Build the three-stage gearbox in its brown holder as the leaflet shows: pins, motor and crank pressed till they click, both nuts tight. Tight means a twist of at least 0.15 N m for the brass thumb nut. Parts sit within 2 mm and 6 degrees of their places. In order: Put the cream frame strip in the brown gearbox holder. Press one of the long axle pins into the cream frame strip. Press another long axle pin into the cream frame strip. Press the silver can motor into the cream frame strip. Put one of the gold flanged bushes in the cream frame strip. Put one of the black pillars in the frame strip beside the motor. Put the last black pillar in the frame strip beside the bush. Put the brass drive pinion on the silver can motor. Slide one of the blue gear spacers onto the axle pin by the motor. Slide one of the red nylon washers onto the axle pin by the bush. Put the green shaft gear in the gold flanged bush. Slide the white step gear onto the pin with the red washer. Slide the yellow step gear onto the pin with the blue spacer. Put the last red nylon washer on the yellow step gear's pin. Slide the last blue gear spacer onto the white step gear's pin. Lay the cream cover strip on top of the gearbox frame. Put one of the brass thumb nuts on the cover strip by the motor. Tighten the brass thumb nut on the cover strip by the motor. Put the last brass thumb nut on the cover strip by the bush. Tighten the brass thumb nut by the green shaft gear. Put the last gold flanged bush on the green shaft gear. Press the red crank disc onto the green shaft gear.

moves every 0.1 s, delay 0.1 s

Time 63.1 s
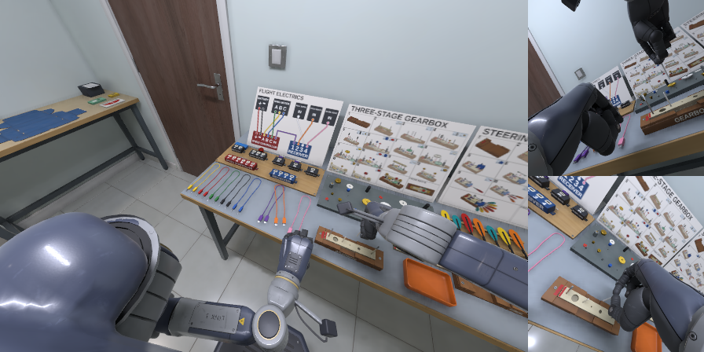C546 R569619310502600503544496590000t517538606i519552608m507544565r490543558l478541553e623572243 L533629307539565566481575437000t521456580i518452625m506457574r490460566l478462560e431634266

R498521499
R499517500
R500509499t500503499i500497498m500500501r500499501
Rm500500502l501499501
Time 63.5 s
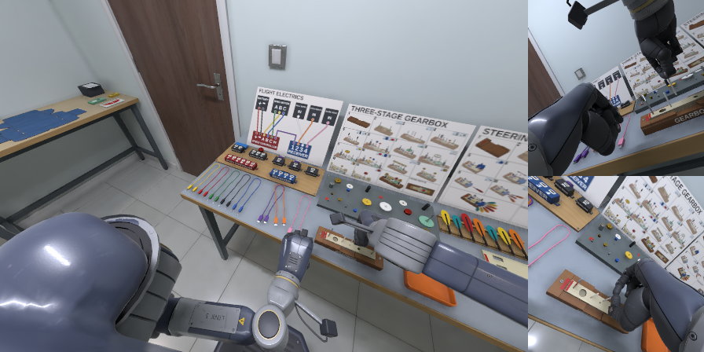C546 R568626309502600503544497590000t517538607i519552608m507544565r490542558l478541553e623576242 L533629307539565566481575437000t521456580i518452625m506457574r490460566l478462560e431634265

R499500499r500499502
Rl501499502
hold
R500504500
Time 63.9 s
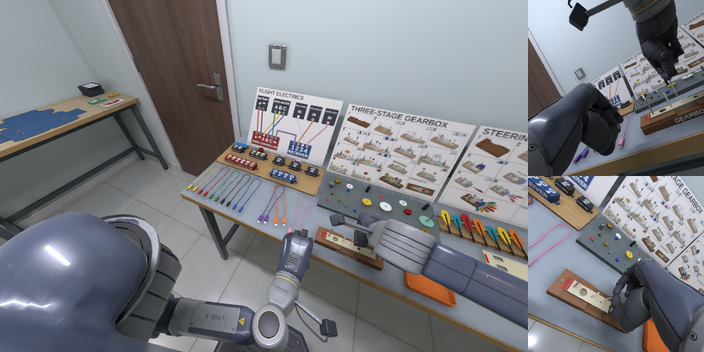C546 R568626309502600503544497590000t517538607i519552608m507544567r490541560l479540554e623576242 L533629307539565566481575437000t521456580i518452625m506457574r490460566l478462560e431634266

R500509499499500499500
R500510499499500498500
R500507500
R500504500
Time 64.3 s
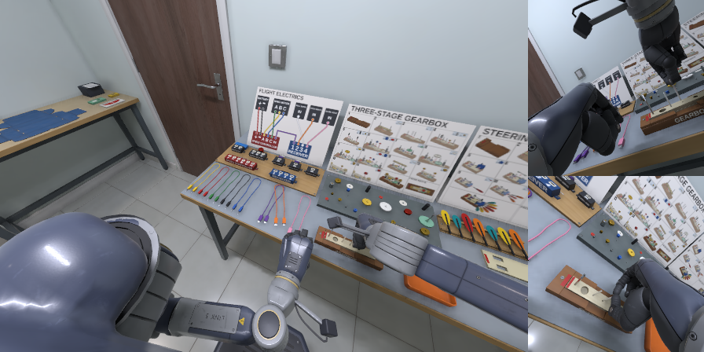C546 R568630309503600502544497590000t517538607i519552608m507544567r490541560l479540555e622578243 L533629307539565566481575437000t521456580i518452625m506457574r490460566l478462560e431634265

R500503499
hold
hold
hold
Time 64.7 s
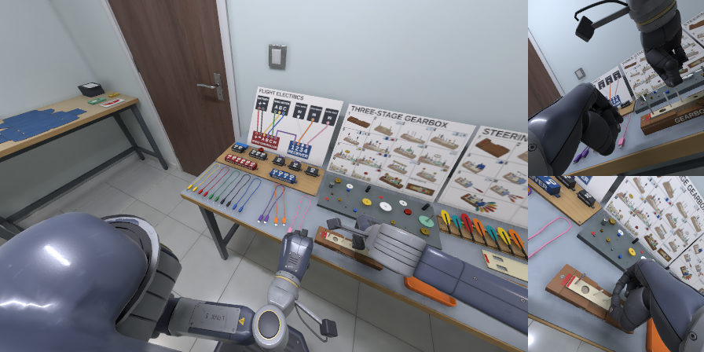C546 R569631309503600502544497590000t517538607i519552608m507544567r490541560l479540555e622578243 L533629307539565566481575437000t521456580i518452625m506457574r490460566l478462560e431634266

R499502499t501505498i501495497m500499501
R499503499t502508496i502492495m500499500l500500499
R499504499t502511494i502490493m500500498r499501498l500501498
R500505500t502512493i502489492
R500506500m500500497r500501497l500501498e499500501
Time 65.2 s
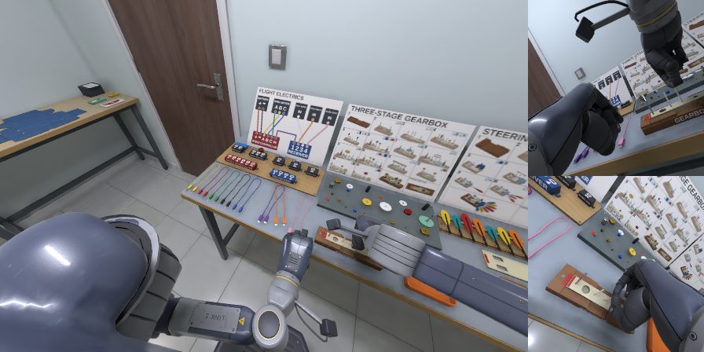C546 R569631310503600503544496590000t517539606i519552608m507544566r490542559l479541553e622579243 L533629307539565566481575437000t521456580i518452625m506457574r490460566l478462560e431634266

R500507499m500501498l500501498e499499501
R499507499m500501498r500501498
R499508498
hold
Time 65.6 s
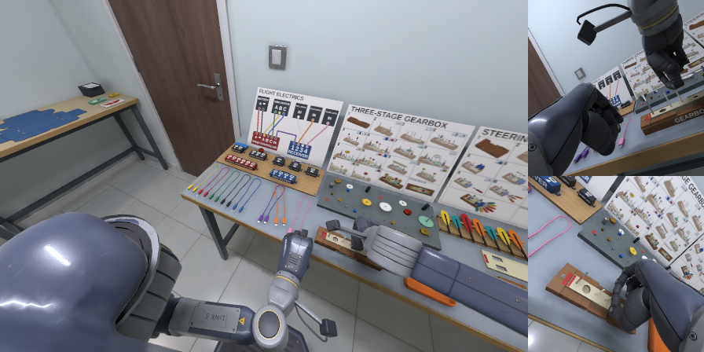C546 R569633310503600503544496590000t517539606i520552607m507545563r490543557l478542551e622579243 L533629307539565566481575437000t521456580i518452625m506457574r490460566l478462560e431634266

hold
hold
R500502498t502510495i501489494
R500499498t502509496i501491495
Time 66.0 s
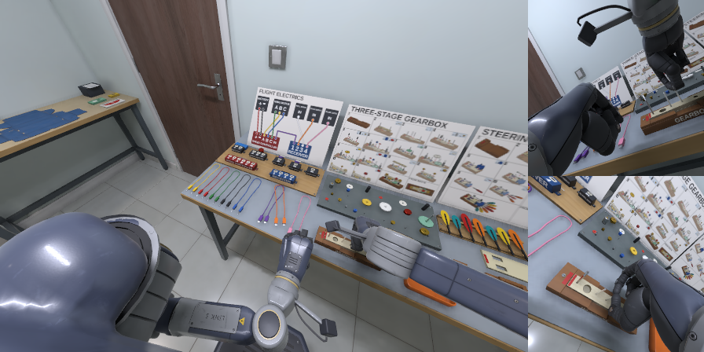C546 R569633310503600503544496590000t517539606i520552607m507545563r490543556l478542551e622579243 L533629307539565566481575437000t521456580i518452625m506457574r490460566l478462560e431634266

Rt502507497i501492496
Ri501493496
Rt502506497i501494496
Rt502505497
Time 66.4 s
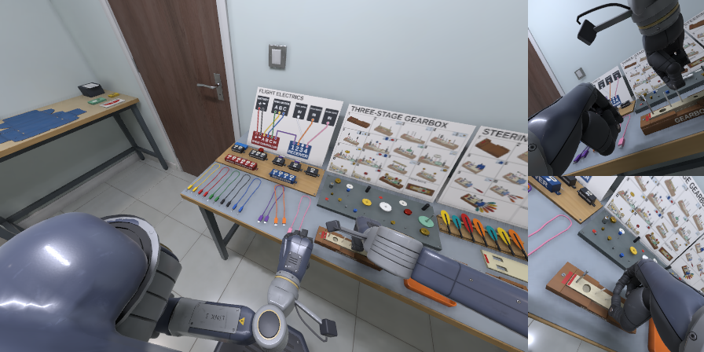C546 R569633309503600502544497590000t517539606i519552608m507545563r490543556l478542551e622579242 L533629307539565566481575437000t521456580i518452625m506457574r490460566l478462560e431634266

Rt502503499i501496498
Rt500501499i500499499
Rt500499500i500501500
Rt500498500i500502500
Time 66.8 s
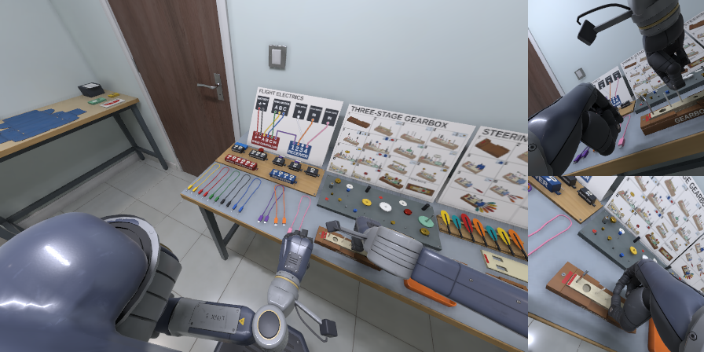C546 R569633309503600502544497590000t517538606i519552608m507545563r490543556l478542551e622579242 L533629307539565566481575437000t521456580i518452625m506457574r490460566l478462560e431634266

Rt500496500i499504500
Rt500495500i499506500m500500501
Ri499508500m500499505r500500503l500500503
R499499499m500498507r500498506l501498505
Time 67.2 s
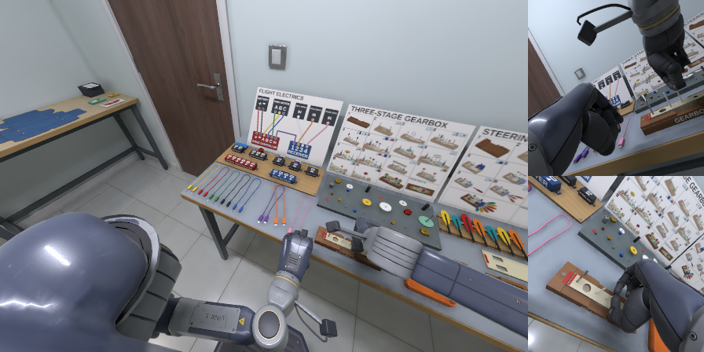C546 R569633309503600502544497590002t517534606i518557608m507545563r490543556l478542551e622579242 L533629307539565566481575437000t521456580i518452625m506457574r490460566l478462560e431634266

Rm500498508r500499504l500499503
Rt501500500i500501500m500500506r500498506l501498505
Rr500498504
hold
